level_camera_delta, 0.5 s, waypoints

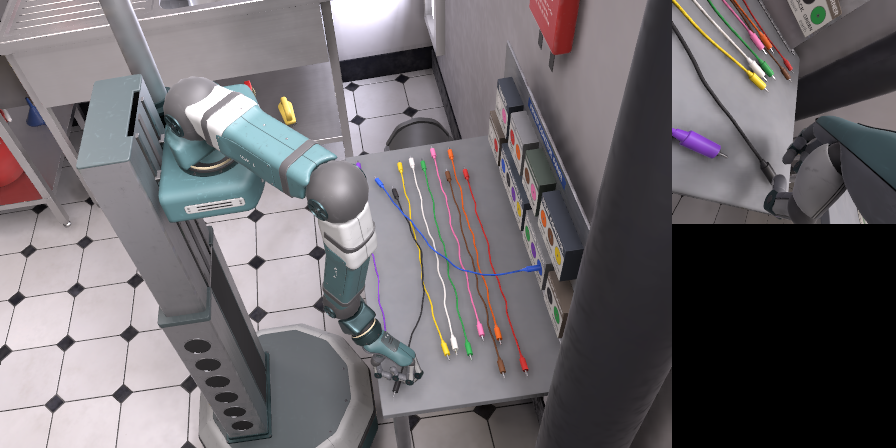R -41 1336 666, -10 94 -33, 96 0 -29, 9, tips 17 30 106, 18 64 108, 6 43 74. Camera 1359, -10 76 64, 99 13 0

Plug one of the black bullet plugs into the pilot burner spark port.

R502526501499499500501t500499501i500500500m500500500
